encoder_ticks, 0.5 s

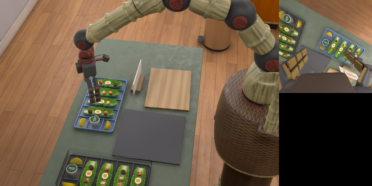R joints -14 40 25 62 0 53 -28, 734 172 1082, -1 0 -100, 66 -75 0, 132. Torso joints 422. Base. Camera 46 1314 2316, 27 -67 -69, -93 -37 -1
1893,2504,2331,2757,2048,2649,1733,132,422,0,0,2048

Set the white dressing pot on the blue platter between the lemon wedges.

done
